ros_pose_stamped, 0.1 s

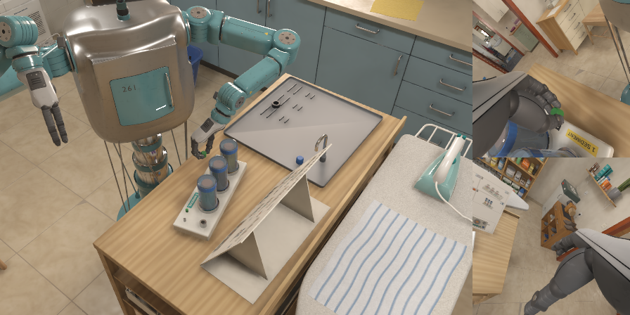R 442 -273 443, 0 0 -100, 100 0 0, 96, tips 15 -12 123, 21 106 124, 4 106 125. L 361 118 104, -1 0 -100, -19 98 0, 10, tips 16 -34 124, 24 -59 125, 7 -59 126. Base. Camera 1342 -221 1142, -63 29 -72, 43 90 0
right_pose: {position: {x: 0.4422, y: -0.2728, z: 0.4432}, orientation: {x: 0.706, y: 0.708, z: 0.001, w: 0.000}}
right_gripper: {position: 0.0960}
right_thumb: {thumb_x: 0.0150, thumb_y: -0.0120, thumb_z: 0.1231}
right_index: {index_x: 0.0212, index_y: 0.1056, index_z: 0.1243}
right_middle: {middle_x: 0.0040, middle_y: 0.1063, middle_z: 0.1253}
left_pose: {position: {x: 0.3609, y: 0.1177, z: 0.1044}, orientation: {x: 0.095, y: -0.995, z: 0.001, w: 0.004}}
left_gripper: {position: 0.0100}
left_thumb: {thumb_x: 0.0156, thumb_y: -0.0343, thumb_z: 0.1244}
left_index: {index_x: 0.0241, index_y: -0.0591, index_z: 0.1253}
left_middle: {middle_x: 0.0066, middle_y: -0.0594, middle_z: 0.1256}
base: {forward: 0.0000, left: 0.0000, turn_left: 0.000}

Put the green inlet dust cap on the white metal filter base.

right_pose: {position: {x: 0.4423, y: -0.2728, z: 0.4431}, orientation: {x: 0.706, y: 0.708, z: 0.001, w: 0.000}}
left_pose: {position: {x: 0.3801, y: 0.0910, z: 0.1054}, orientation: {x: 0.177, y: -0.984, z: 0.001, w: 0.004}}
left_gripper: {position: 0.0000}
left_thumb: {thumb_x: 0.0165, thumb_y: -0.0442, thumb_z: 0.1212}
left_index: {index_x: 0.0231, index_y: -0.0544, index_z: 0.1240}
left_middle: {middle_x: 0.0061, middle_y: -0.0543, middle_z: 0.1235}
base: {forward: -0.0001, left: 0.0001, turn_left: 0.000}
